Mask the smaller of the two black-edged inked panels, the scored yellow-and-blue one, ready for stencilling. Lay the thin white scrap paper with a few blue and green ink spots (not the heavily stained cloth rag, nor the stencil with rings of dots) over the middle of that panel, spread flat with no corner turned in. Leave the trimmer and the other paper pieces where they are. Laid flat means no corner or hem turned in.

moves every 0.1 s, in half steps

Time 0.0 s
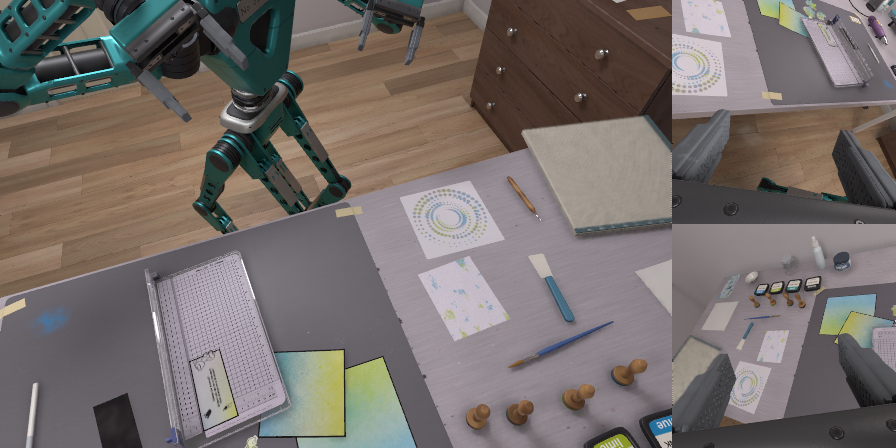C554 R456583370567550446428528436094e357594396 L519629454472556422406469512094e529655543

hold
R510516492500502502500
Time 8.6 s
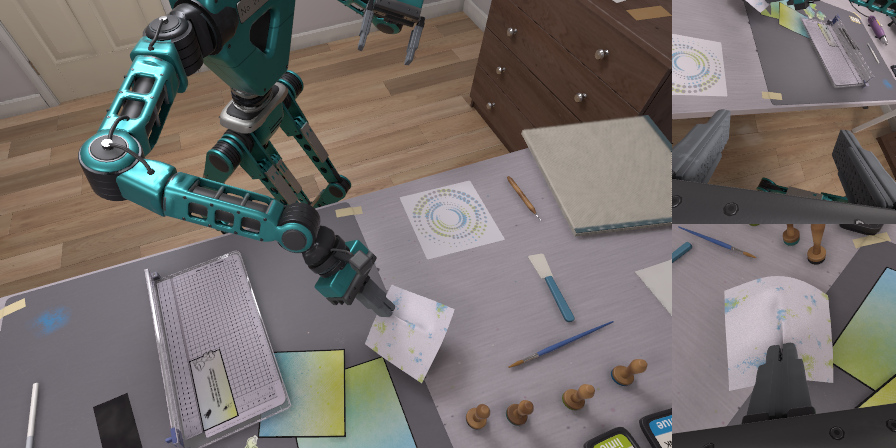C554 R512668327561571465449501414001e410611365 L519629454472556422406469512094e529655543

R452498476501536502500
R450498475501536502500
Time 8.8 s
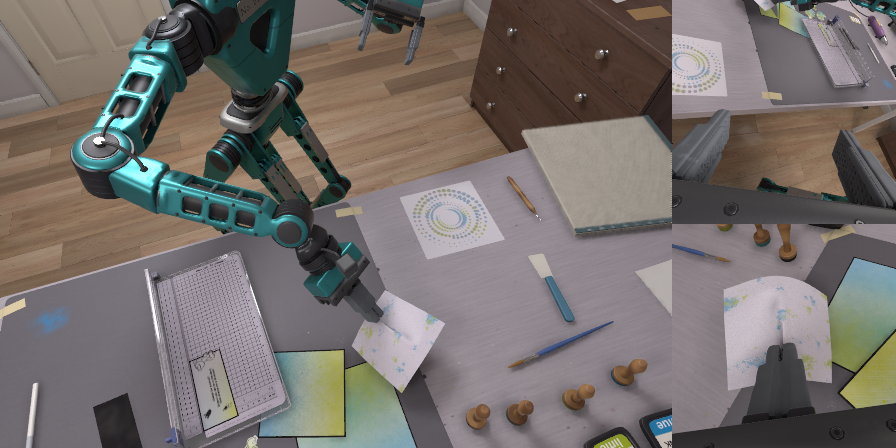C554 R506668325555572457438501421001e407610365 L519629454472556422406469512094e529655543

R450500475500536500500
R450500477500536500500
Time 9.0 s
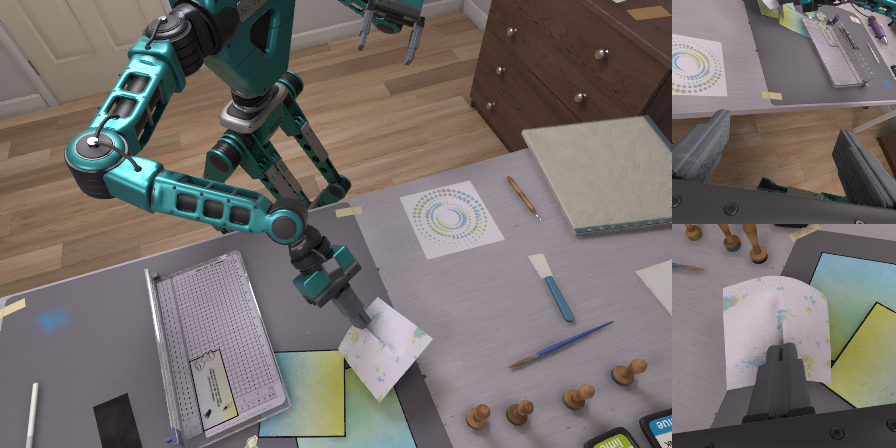C554 R501668322549571450428501431001e405611366 L519629454472556422406469512094e529655543

R452498478500536500500
R452498478500536502500
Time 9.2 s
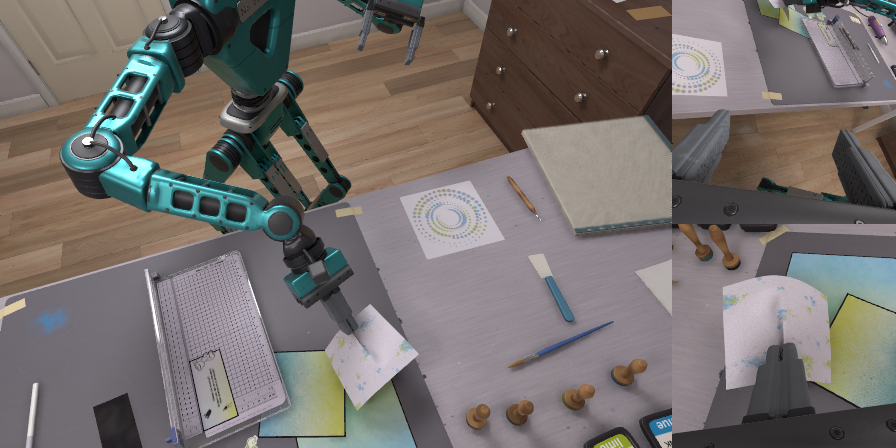C554 R495668319542571444419501441001e403611366 L519629454472556422406469512094e529655543

R452500478501536502500
R452500478502536500500
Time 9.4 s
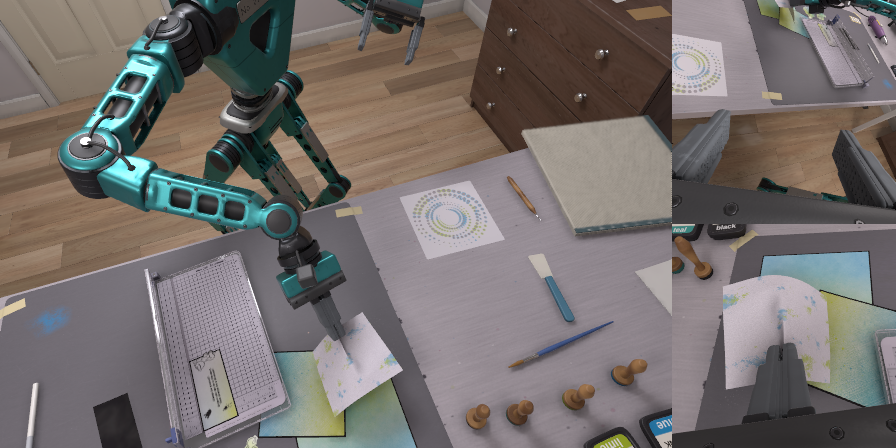C554 R490668317533572439412501453001e402611366 L519629454472556422406469512094e529655543

R455502481500536500500
R459504484500534502500
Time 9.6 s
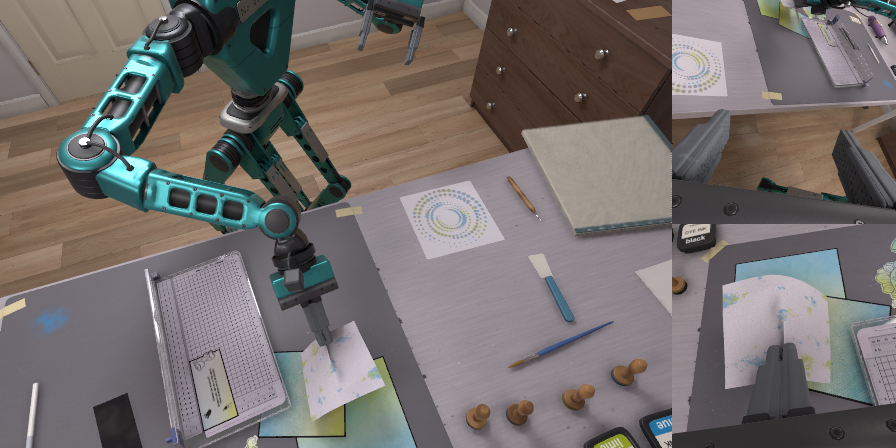C554 R485668315524572435406501465001e401611366 L519629454472556422406469512094e529655543

R462508487501530502500
R464514487502526500500
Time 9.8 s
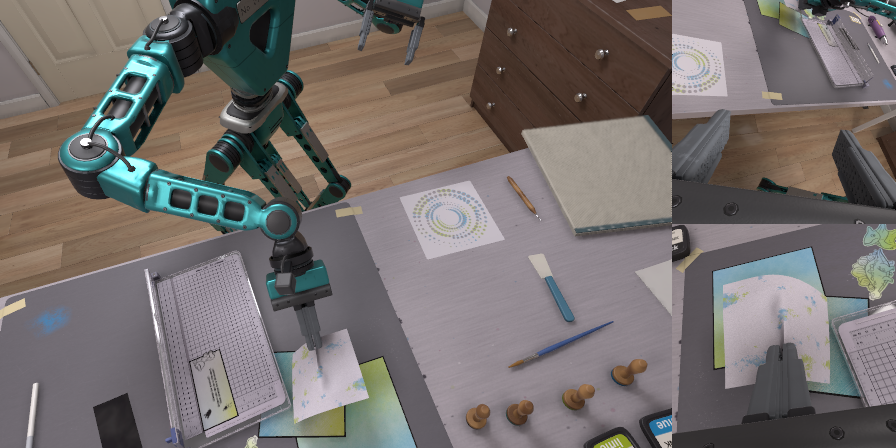C554 R481669313517573433403500476001e402611366 L519629454472556422406469512094e529655543

R474532489500518500500
R483548492500510502500
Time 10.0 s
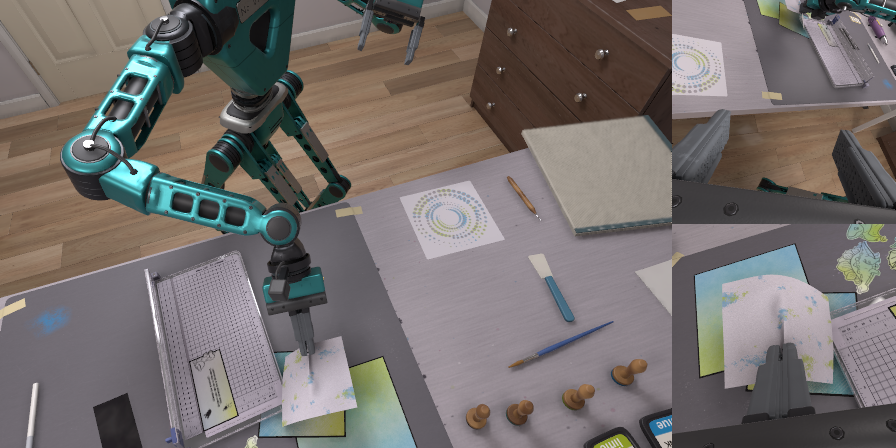C554 R478673312513573433402500482001e402612366 L519629454472556422406469512094e529655543

R495546497
R500536500500502500500e513500497
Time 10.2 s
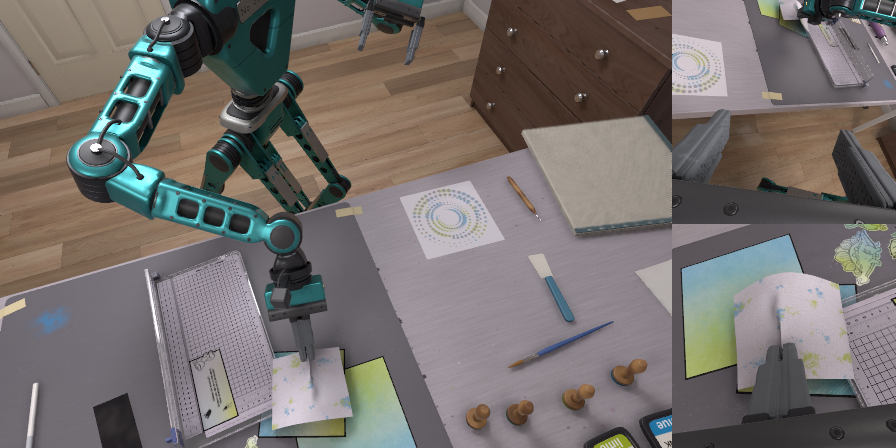C554 R478678312512573432402500482001e403613366 L519629454472556422406469512094e529655543

R500530502
R500526500
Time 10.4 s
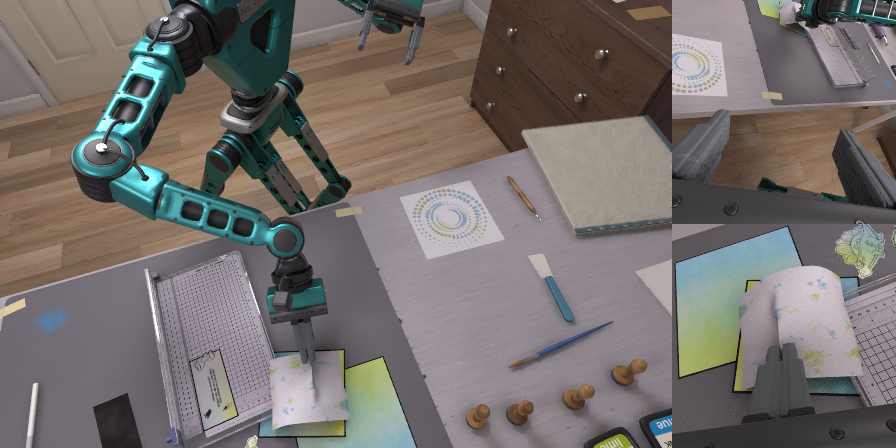C554 R478681312512573432401500483001e405613366 L519629454472556422406469512094e530655543

R500524500
R500518500
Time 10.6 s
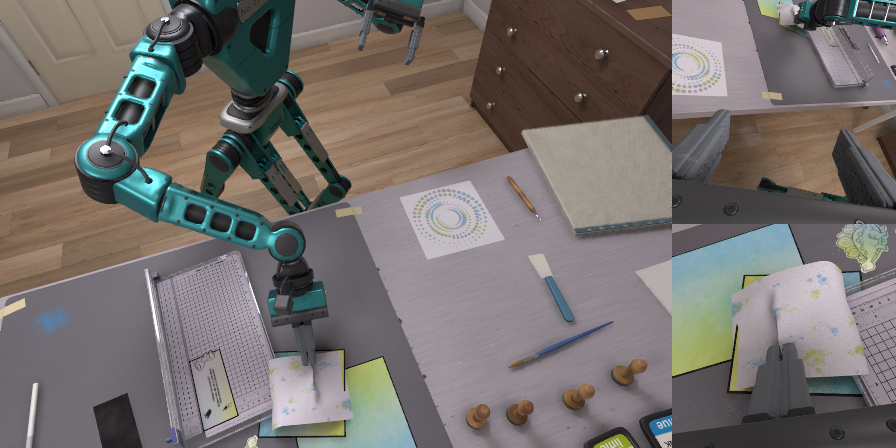C554 R478683312512573432401500483001e406614366 L519629454472556422406469512094e530655543

R500516502
R500516502
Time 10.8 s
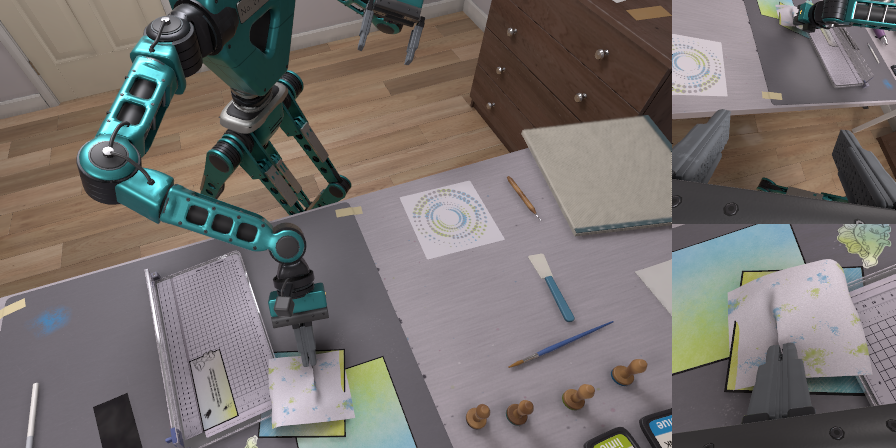C554 R478685312512573432401500483001e406614366 L519629454472556422406469512094e530655543

R500510500
hold
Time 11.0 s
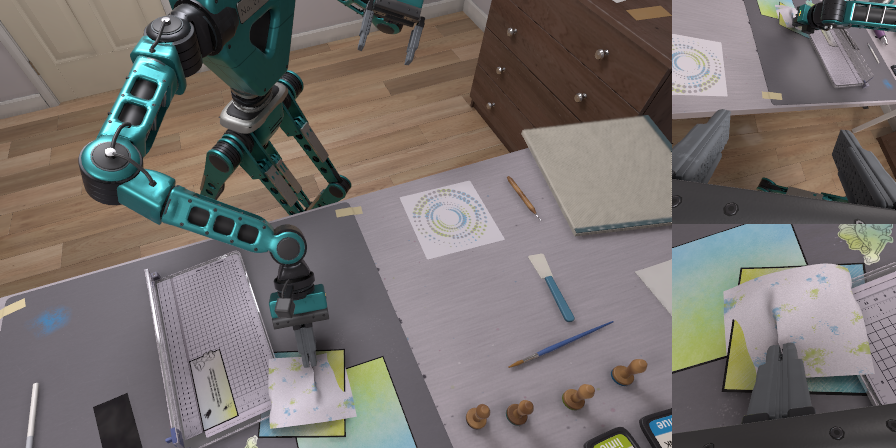C554 R478686312512573432401500483001e407615366 L519629454472556422406469512094e530655543

hold
hold
R500486500
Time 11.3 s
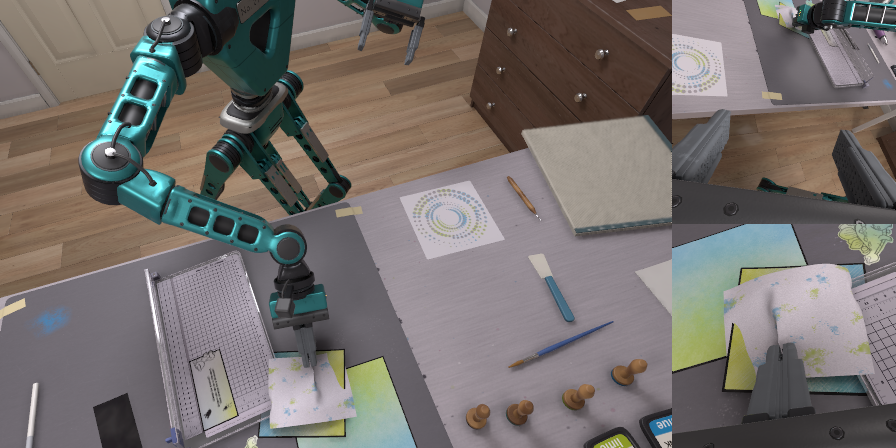C554 R478686312512573432401500483001e407615366 L519629454472556422406469512094e530655543

R500470500
R499462498
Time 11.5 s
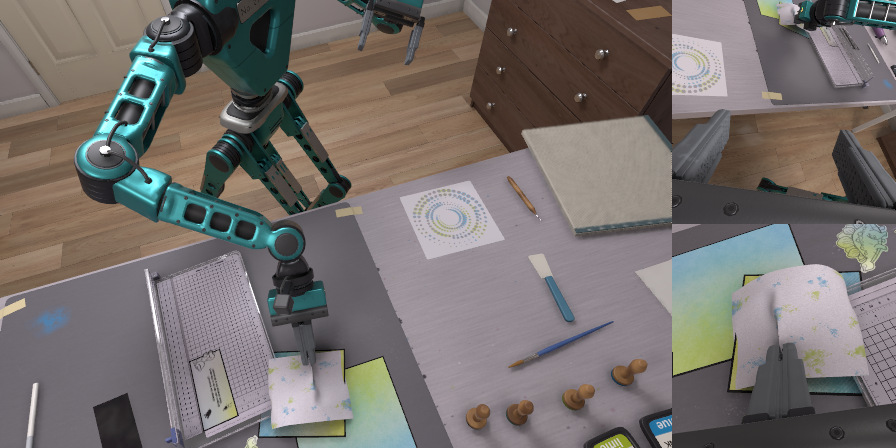C554 R478682312512573432401500483001e406614366 L519629454472556422406469512094e530655543

R499464498500504500500
R499468496500510500500
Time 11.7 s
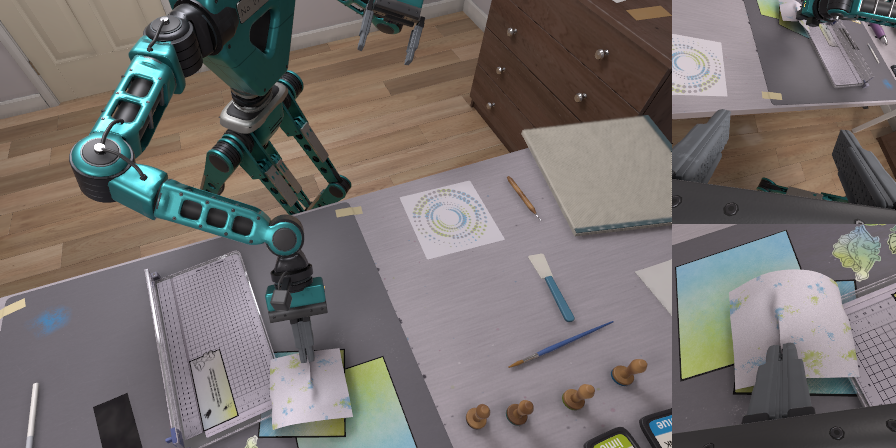C554 R478678312510573432401500485001e405613366 L519629454472556422406469512094e530655543

R499472496498514500500
R499474496498518500500
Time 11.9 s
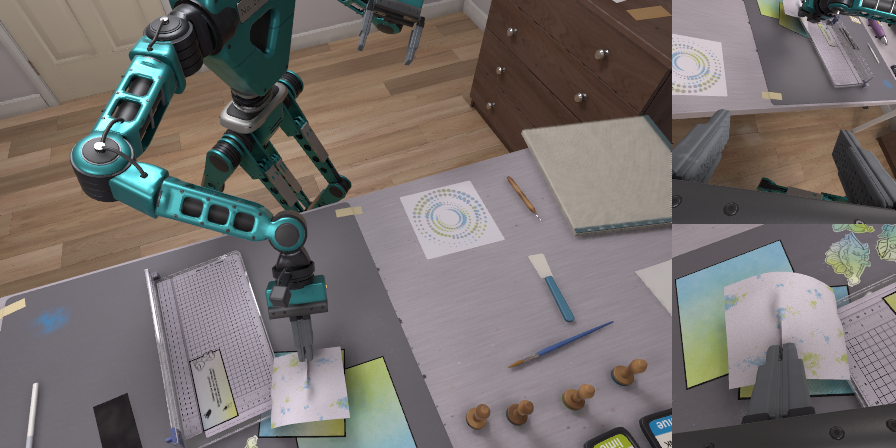C554 R477675311506572431400500491001e405613366 L519629454472556422406469512094e530655543

R497476495500518500500
R497478495500516500500
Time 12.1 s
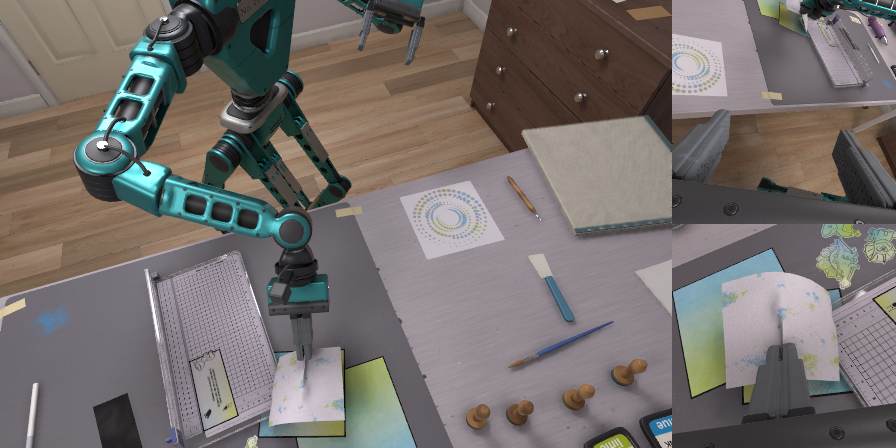C554 R477672311502572431400500498001e407612366 L519629454472556422406469512094e530655543

R497482497498512500500
R500490500498508500500
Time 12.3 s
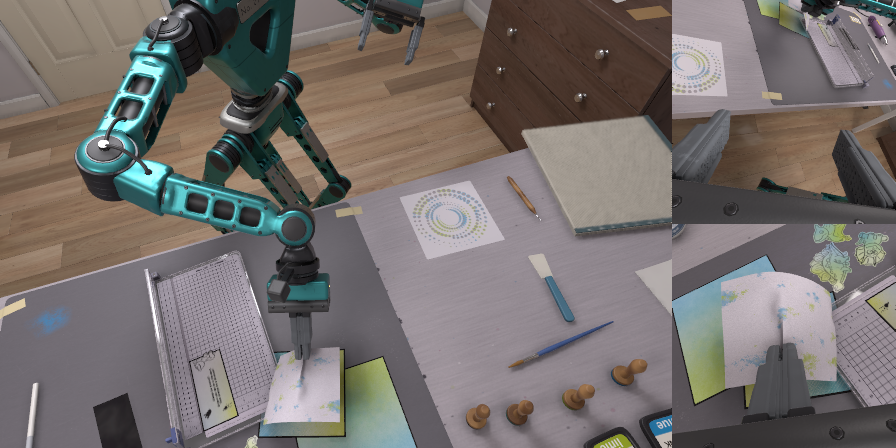C554 R477670310499572430400500502001e408612365 L519629454472556422406469512094e530655543

hold
R500500500
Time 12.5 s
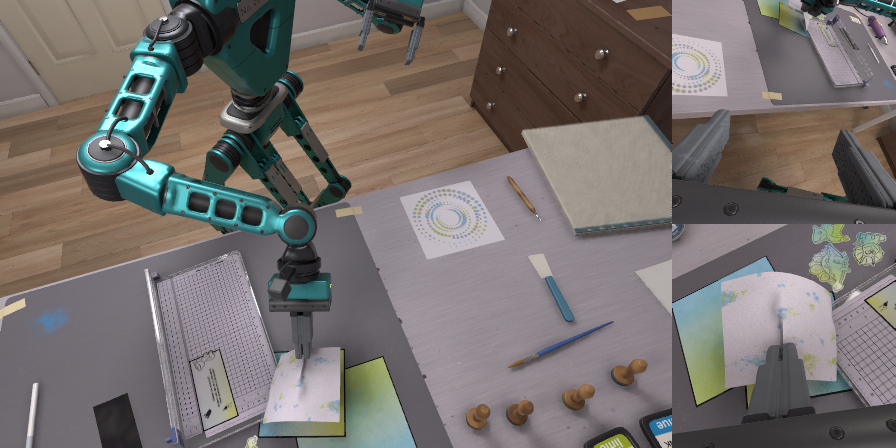C554 R477670311499572430400500503001e408612365 L519629454472556422406469512094e530655543

hold
hold
R485502502
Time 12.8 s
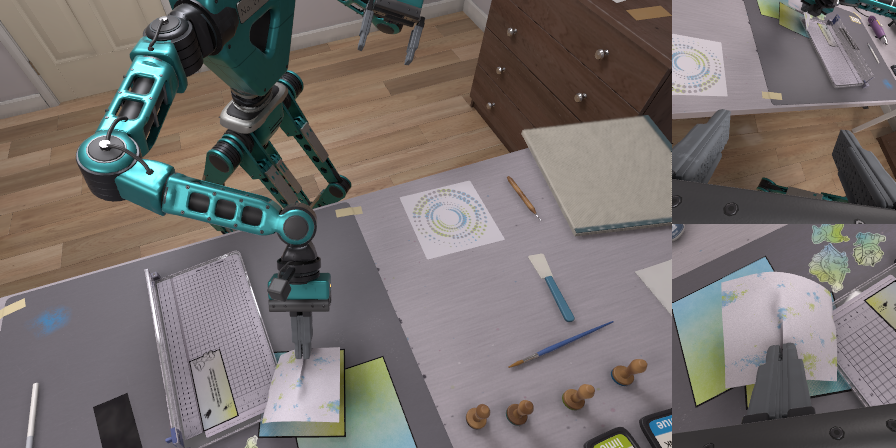C554 R477670311499572430400500502001e408612365 L519629454472556422406469512094e530655543

R470504505502498500500
R472512505
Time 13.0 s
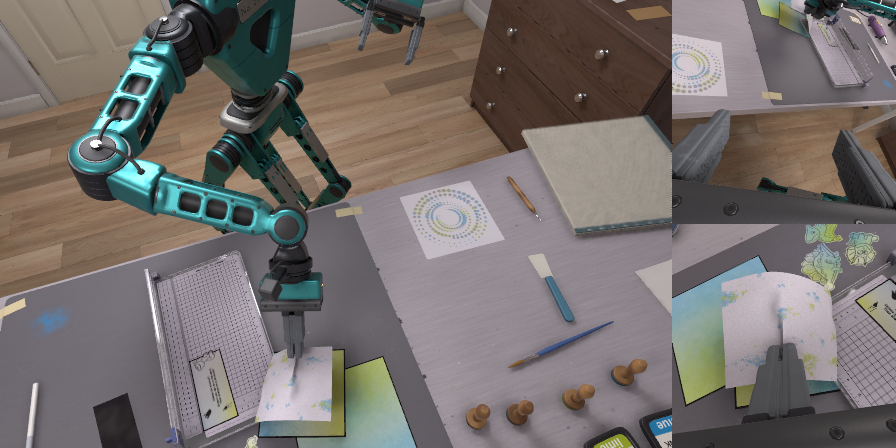C554 R473671311499572431400500502001e405612366 L518629454472556422406469512094e530655543

R484522506
R497528503
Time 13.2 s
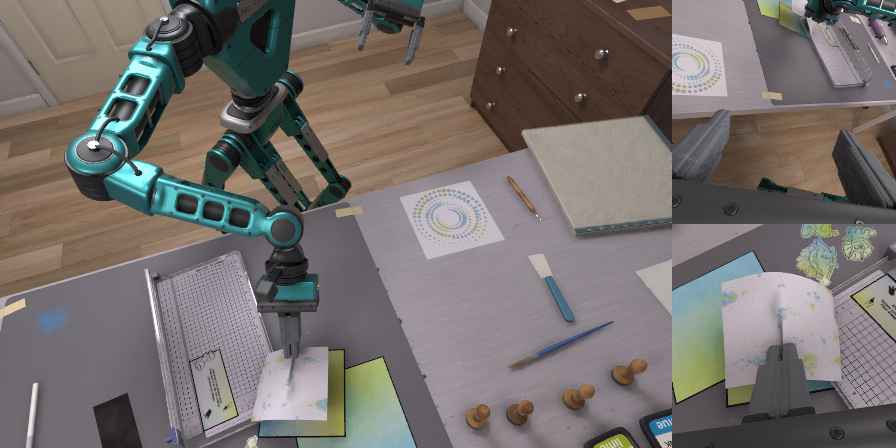C554 R472674312499572431400500502001e403612366 L519629454472556422406469512094e530655543

R506526499
R513524499
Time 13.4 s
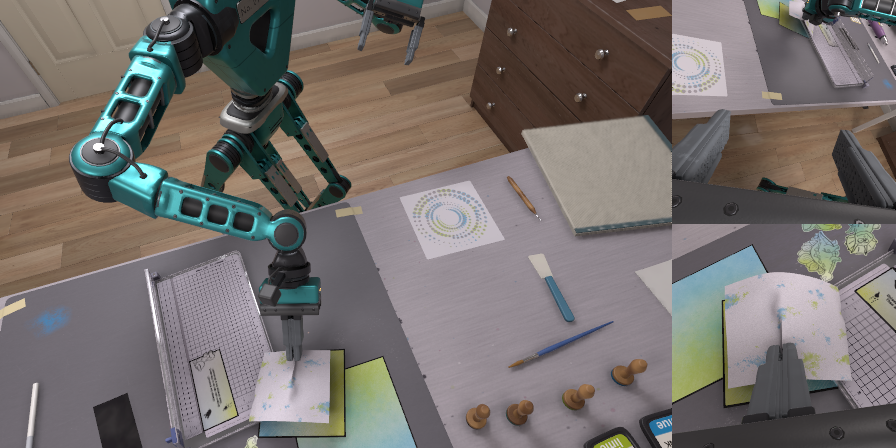C554 R473677312499572431400500502001e405613366 L519629454472556422406469512094e530655543

R514522501
R512520501
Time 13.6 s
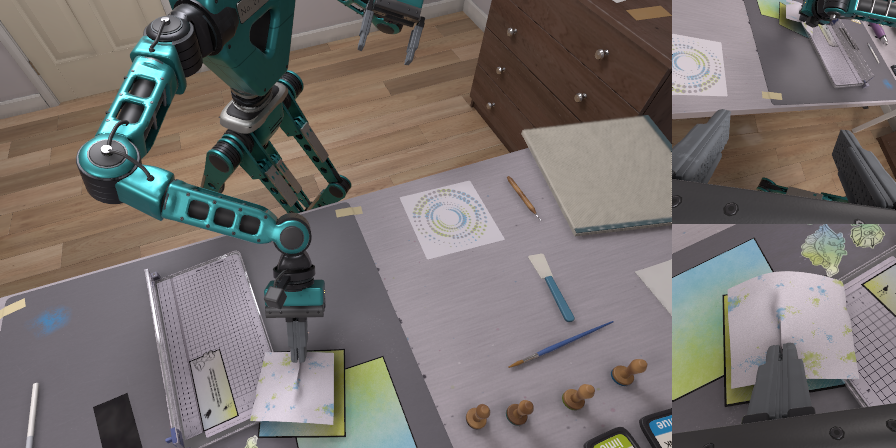C554 R474679312499572431400500502001e407614366 L519629454472556422406469512094e530655543

R509518498
R508516500
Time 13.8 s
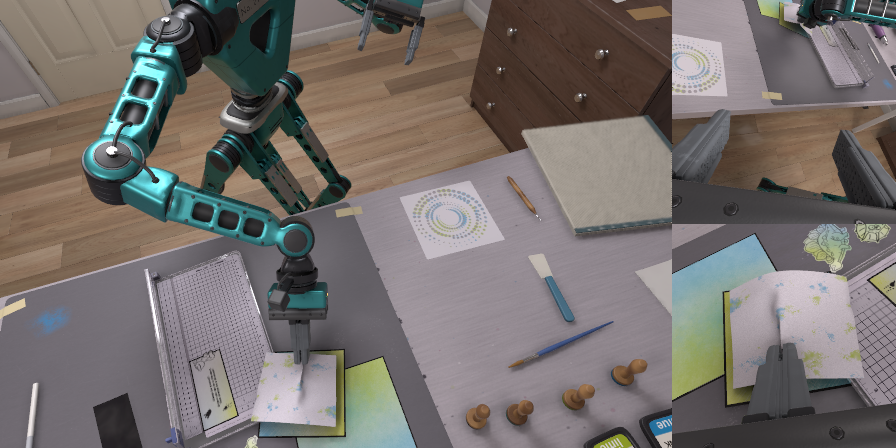C554 R475681312499572431400500502001e408614365 L519629454472556422406469512094e530655543

R506514501
R504512501
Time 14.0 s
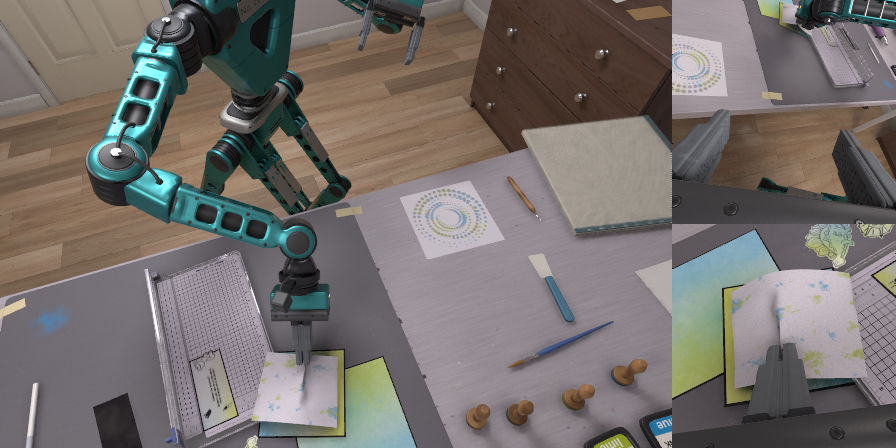C554 R476683312499572431400500502001e409615365 L519629454472556422406469512094e530655543

R504512499e511494499
R504512499e513498499
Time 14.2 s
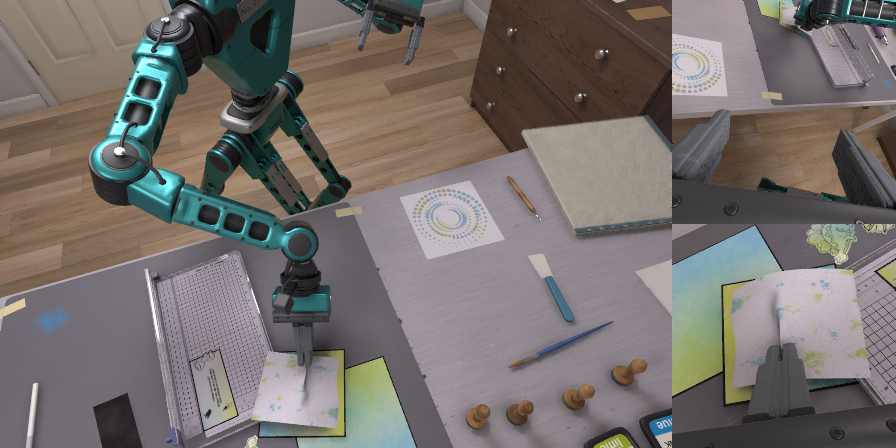C554 R476684312499572431400500502001e411615365 L519629454472556422406469512094e530655543

R504508499
R500506500
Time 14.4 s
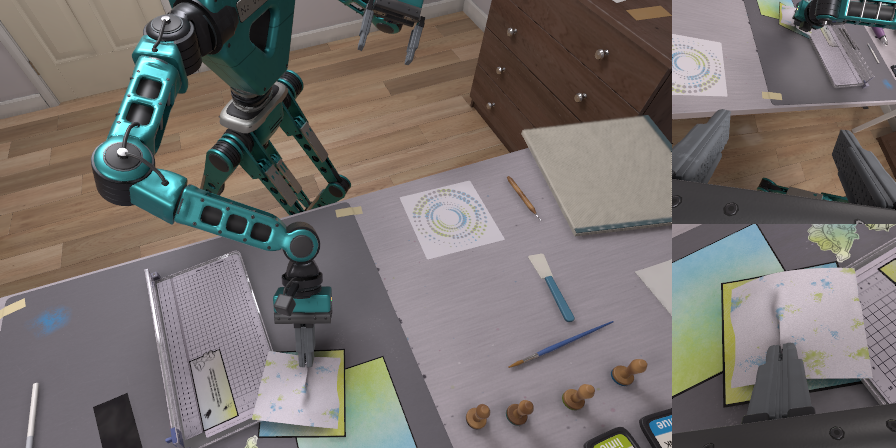C554 R476685312499572431400500502001e411615365 L519629454472556422406469512094e529655543

hold
hold
R500500500500500502533
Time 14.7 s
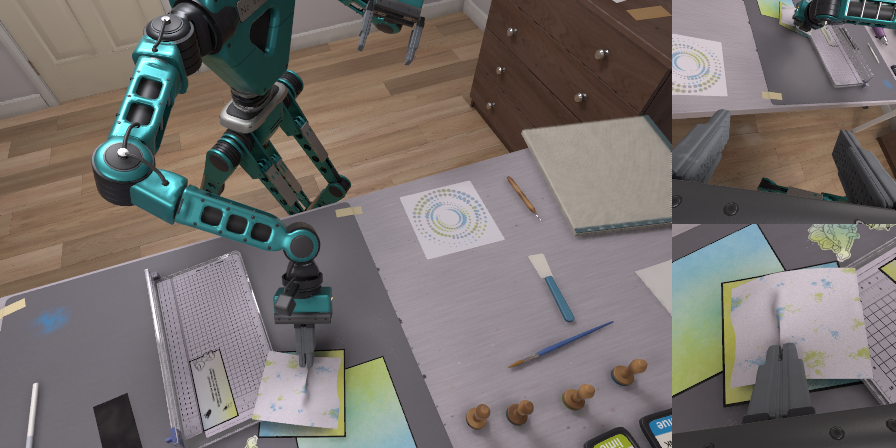C554 R476685312499572431400500502001e411615365 L519629454472556422406469512094e529655543

R500498500
hold
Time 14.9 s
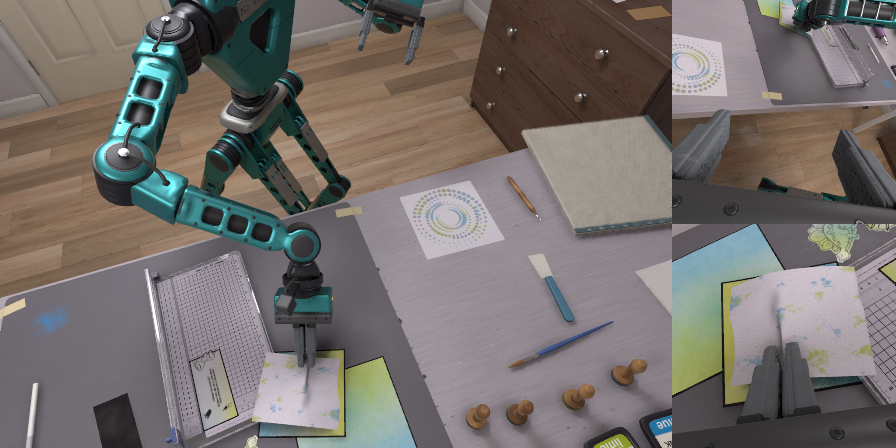C554 R476685312498572431400499502011e412615365 L519629454472556422406469512094e529655543

R500496502
R499486504
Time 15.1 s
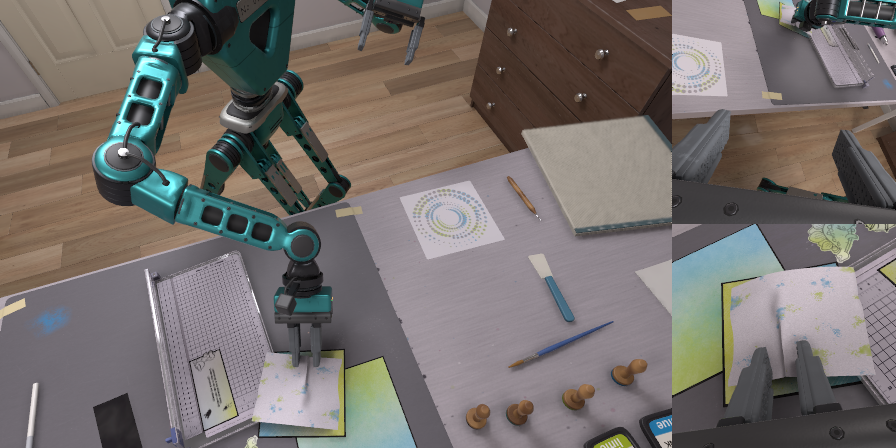C554 R476684312498572431400499502029e412615365 L519629454472556422406469512094e529655543

R499474506500500500508
R497458512
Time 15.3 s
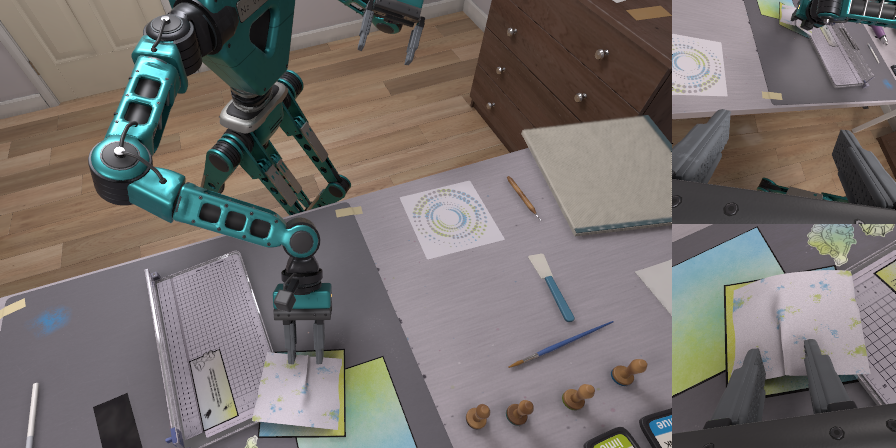C554 R476682312498572431400499502037e410614365 L519629454472556422406469512094e529655543

R497444522500500500522
R496434534
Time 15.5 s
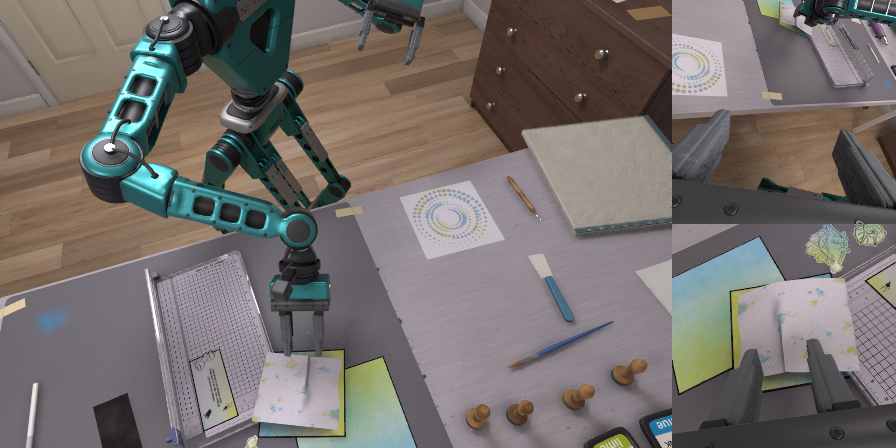C554 R476675315499572431400499501046e408613365 L519629454472556422406469512094e529655543

R494432542500500500535
R491430545
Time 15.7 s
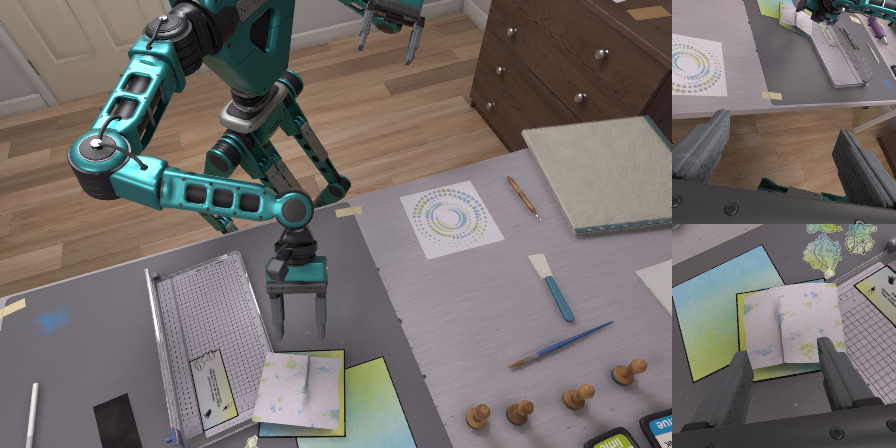C554 R475668319499572431400500501064e405611366 L519629454472556422406469512094e529655543

R492432548500502500530
R494444542
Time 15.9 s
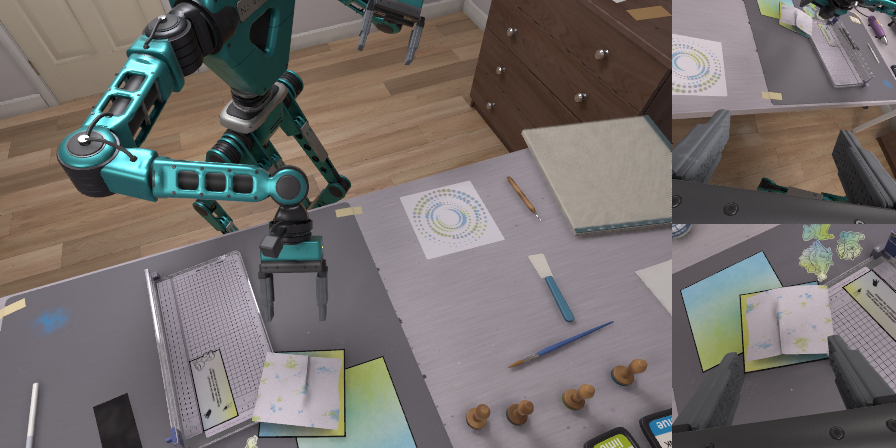C554 R474660325499572430400500502082e402610366 L519629454472556422406469512094e529655543

R494458532
R496476516
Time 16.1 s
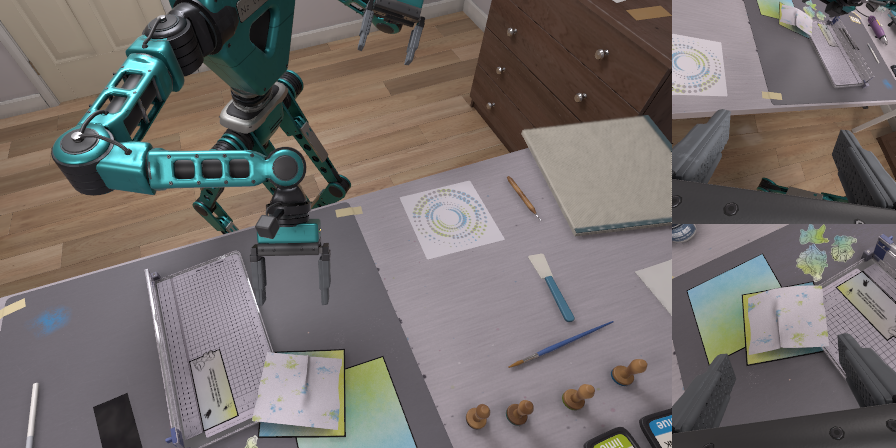C554 R474655328499572430400500502094e401609366 L519629454472556422406469512094e529655543

hold
hold
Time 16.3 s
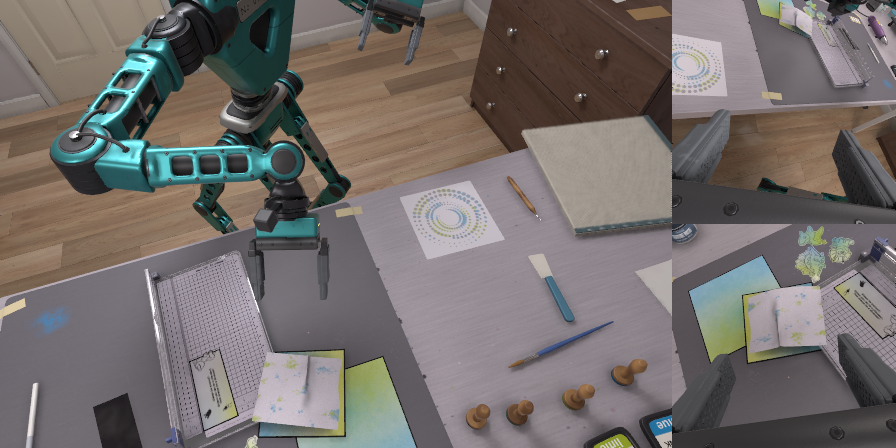C554 R473654329498572431400500502094e401609366 L519629454472556422406469512094e529655543

hold
hold
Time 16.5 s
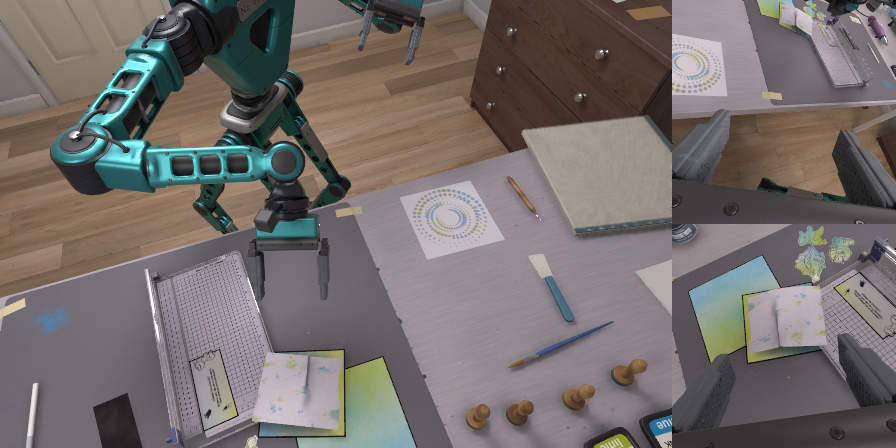C554 R473654329498572431400500502094e401609366 L519629454472556422406469512094e529655543

hold
hold
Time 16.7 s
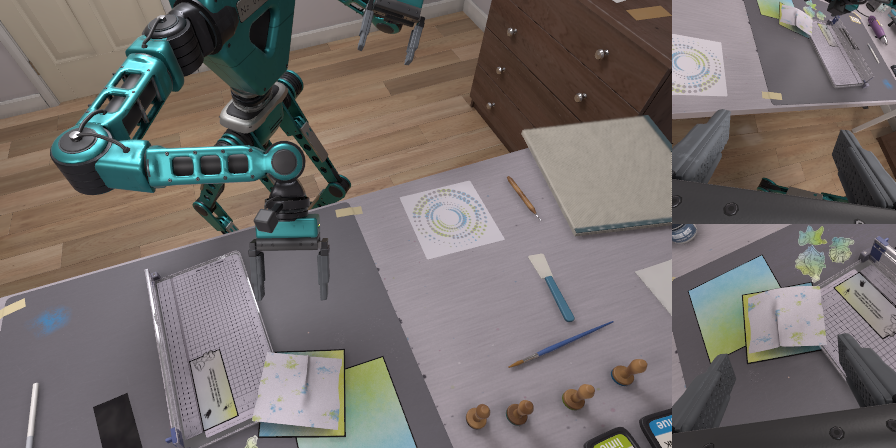C554 R473654329498572431400499502094e401609366 L519629454472556422406469512094e529655543

hold
hold
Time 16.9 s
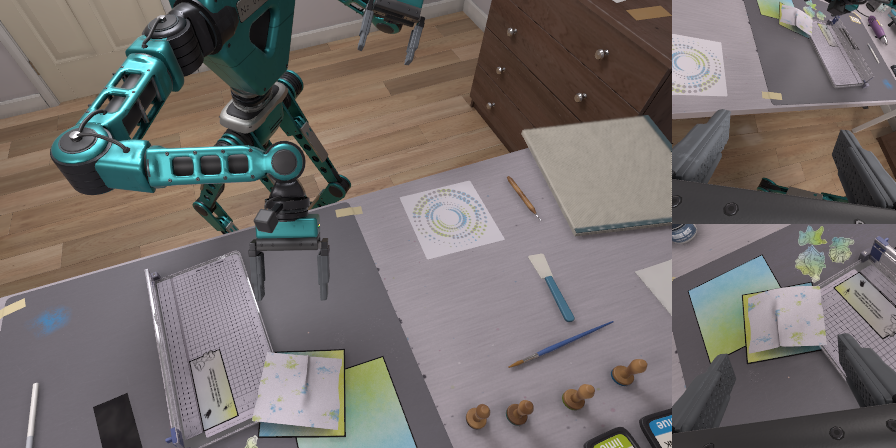C554 R473654329498572431400499502094e401609366 L519629454472556422406469512094e529655543

done
